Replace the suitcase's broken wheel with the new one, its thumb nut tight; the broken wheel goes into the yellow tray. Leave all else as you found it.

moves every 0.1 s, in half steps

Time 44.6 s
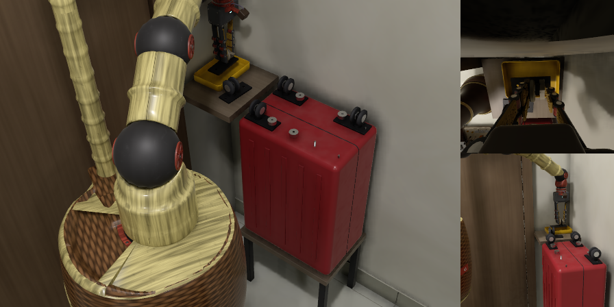C544 R487782657500600500562500578031e471670561

R508544488
R503532495
R500518496
R500510496500500500516
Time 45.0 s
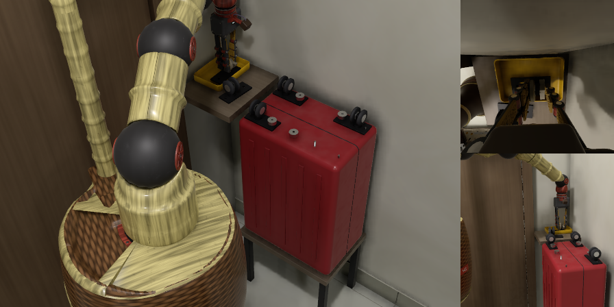C544 R488790656500600500563500578031e472675561

hold
R500504496
hold
hold
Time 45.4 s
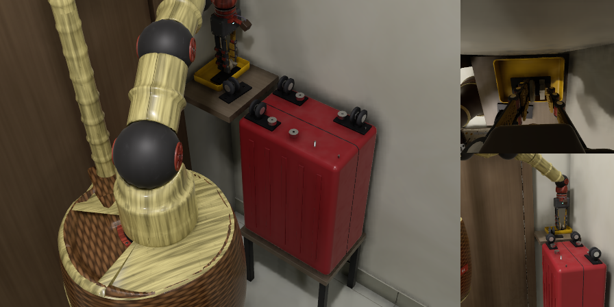C544 R488791656500600500563501578035e472676562

hold
hold
hold
hold
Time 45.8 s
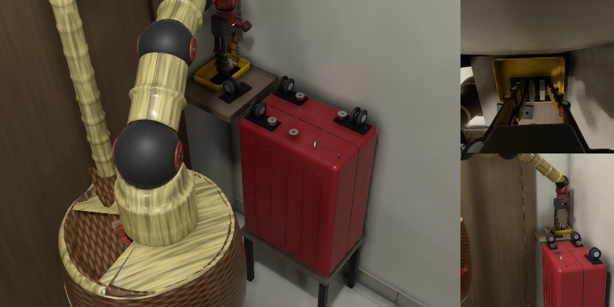C544 R489791656500600500563501578048e472676562

hold
R499468497
R497440496501500498503
R499416497503504499500
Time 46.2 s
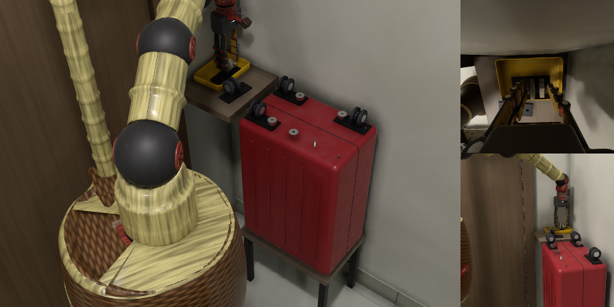C544 R489786656500600500563500578048e472672561

R498422490500512500500
R501446483499540502500
R500476476499570502500
R500496467498596499500
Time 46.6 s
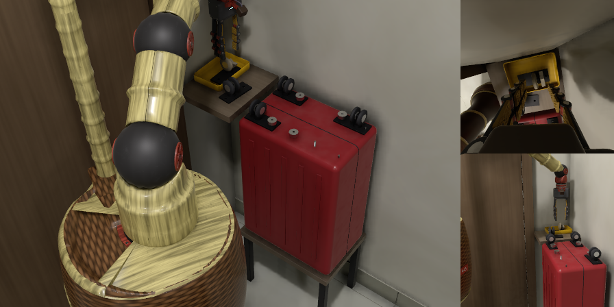C544 R489776653500600500581500559050e472663558

R500498462498608499500
R501496461500614500500
R501496461500616500500
R503496461500616500500
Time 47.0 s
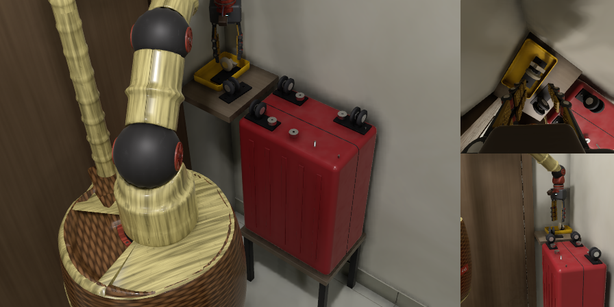C544 R489776646500600500599500486051e472657554

R500498462499614502500
R501500461499614502500
R500498462500614500500
R503498461498614499500
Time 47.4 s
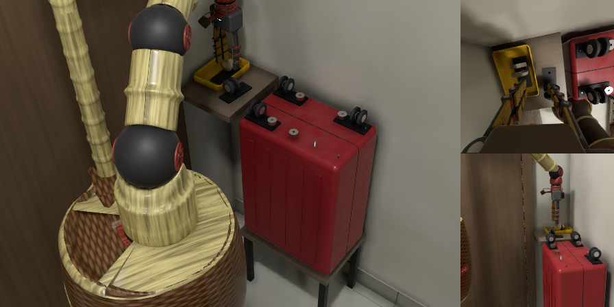C544 R490777639500600500559500419051e472651550

R502496463500616500500
R503498461499616502500
R501498461499614502500
R502498463500612500500
